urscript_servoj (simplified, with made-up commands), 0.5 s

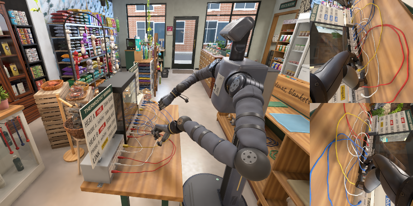R joints 32 63 -61 132 17 -49 0, 462 -193 978, 57 -26 -78, 41 91 0, 11, tips 18 28 106, 18 66 108, 7 44 74, -10 40 66, -21 39 59. L joints 21 65 -49 131 22 -45 -8, 463 217 977, 57 25 -78, -41 91 0, 12, tips 18 -28 106, 18 -66 108, 6 -44 74, -10 -40 66, -21 -39 59. Torso joints 800. Base. Camera 388 901 1526, 10 -91 -41, -99 -11 0
right: servoj([0.5520, 1.0989, -1.0650, 2.3057, 0.2983, -0.8639, -0.0013])
right: rq_move(225)
right: set_thumb([0.018, 0.028, 0.106])
right: set_index([0.018, 0.066, 0.108])
right: set_middle([0.007, 0.044, 0.074])
right: set_ring([-0.010, 0.040, 0.066])
right: set_little([-0.021, 0.039, 0.059])
left: servoj([0.3656, 1.1370, -0.8491, 2.2920, 0.3877, -0.7929, -0.1378])
left: rq_move(224)
left: set_thumb([0.018, -0.028, 0.106])
left: set_index([0.018, -0.066, 0.108])
left: set_middle([0.006, -0.044, 0.074])
left: set_ring([-0.010, -0.040, 0.066])
left: set_little([-0.021, -0.039, 0.059])
set_torso([0.800])
set_base([0.000, 0.000, 0.0000])

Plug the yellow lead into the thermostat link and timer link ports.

right: servoj([0.5423, 1.1114, -1.0609, 2.3135, 0.2919, -0.8644, 0.0105])
right: set_thumb([0.018, 0.028, 0.107])
right: set_little([-0.021, 0.039, 0.060])
left: servoj([0.3516, 1.1377, -0.8438, 2.3035, 0.3666, -0.8054, -0.1160])
left: set_little([-0.021, -0.039, 0.060])
set_base([0.000, 0.000, -0.0003])
